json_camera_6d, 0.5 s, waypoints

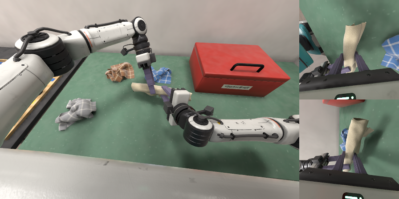R 68 -36 493, -21 -45 87, -6 89 45, 32. L 17 -49 512, 25 88 40, 11 -44 89, 45. Base. Head 6 54. Camera 1268, 0 -58 -81
{"right": {"position": [0.068, -0.036, 0.493], "rotation": [0.976, -0.040, 0.213, -0.061, 0.893, 0.447], "gripper": 0.032}, "left": {"position": [0.017, -0.049, 0.512], "rotation": [-0.961, 0.184, 0.205, 0.107, -0.435, 0.894], "gripper": 0.045}, "base": [0.000, 0.000, 0.000], "head": [0.101, 0.949]}

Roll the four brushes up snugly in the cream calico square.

{"right": {"position": [0.068, -0.036, 0.493], "rotation": [0.976, -0.040, 0.213, -0.061, 0.892, 0.447], "gripper": 0.031}, "left": {"position": [0.017, -0.049, 0.512], "rotation": [-0.961, 0.186, 0.205, 0.107, -0.436, 0.894], "gripper": 0.045}, "base": [0.000, 0.000, 0.000], "head": [0.101, 0.949]}
